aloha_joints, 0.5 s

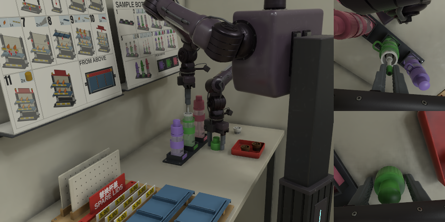R joints 76 22 -119 94 -57 -15 -114, 388 -81 16, 0 0 -100, -100 -9 0, 62. L joints 116 9 -124 98 -57 21 54, 465 23 233, 0 1 -100, -84 54 0, 11. Torso joints 881. Base. Camera -659 1030 632, 75 -59 -28, -63 -78 -3
[2.019, 0.157, -2.173, 1.702, -1.000, 0.369, 0.949, 0.10, 1.334, 0.381, -2.077, 1.647, -0.986, -0.266, -1.984, 0.56, 0.881, 0.000, 0.000, 0.000]

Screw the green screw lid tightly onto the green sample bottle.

[1.946, 0.127, -2.227, 1.675, -0.939, 0.304, 0.954, 0.08, 1.335, 0.382, -2.077, 1.648, -0.987, -0.266, -1.983, 0.56, 0.881, 0.000, 0.000, 0.000]
